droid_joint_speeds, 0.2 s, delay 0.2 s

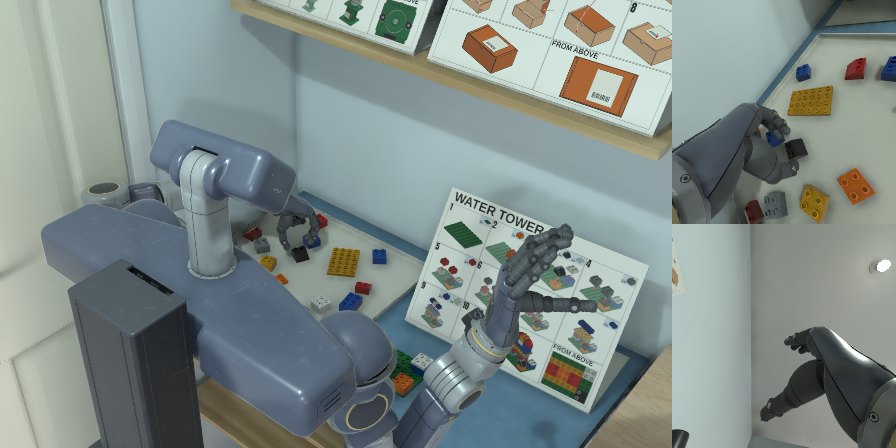R joints 23 20 24 144 32 -13 -49, 294 -414 530, 53 -74 42, -13 41 90, 96, tips 15 -12 123, 21 106 124, 4 106 125, -13 107 122, -28 104 102. L joints 65 78 -92 77 86 -49 -12, 574 344 55, 0 0 -100, -93 37 0, 41, tips 15 -19 124, 24 -75 125, 6 -75 125, -10 -40 66, -22 -39 60. Torso joints 544. Base. Camera -584 -744 1229, 62 53 -58, 65 -76 1

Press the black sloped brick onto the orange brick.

[0.00, 0.00, 0.00, 0.00, 0.00, 0.00, 0.00, 0.00, 0.000, 0.000, 0.000, 0.000, 0.000, 0.000, 0.000, 0.000, 0.000, 0.000, 0.000, 0.000, 0.000, 0.000, 0.000, -0.09, -0.13, 0.04, -0.20, 0.13, -0.02, -0.45, 0.57, 0.000, 0.000, 0.000, 0.000, 0.000, 0.000, 0.000, 0.000, 0.000, 0.000, 0.000, 0.000, 0.000, 0.000, 0.000, 0.000, 0.000, 0.000, 0.00]
